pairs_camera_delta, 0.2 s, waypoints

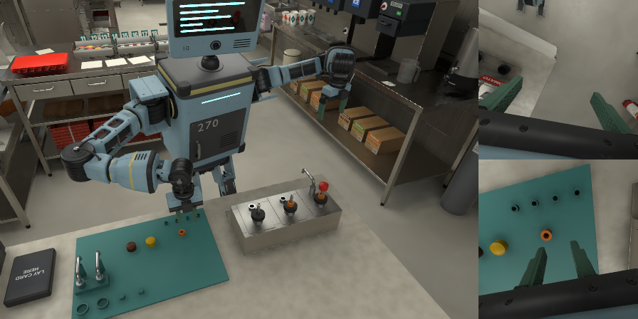R -180 207 1082, -1 80 60, 94 -19 28, 39. L 373 -188 1273, -2 80 60, 84 -31 44, 110. Base. Camera 906, 2 -80 -60

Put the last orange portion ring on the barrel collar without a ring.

R: position x=-21 y=+15 z=+10 rotation rx=+0.0 ry=-0.1 rz=+0.2 | L: position x=+0 y=+0 z=+0 | base forward=+0 left=+0 turn_left=+0.0
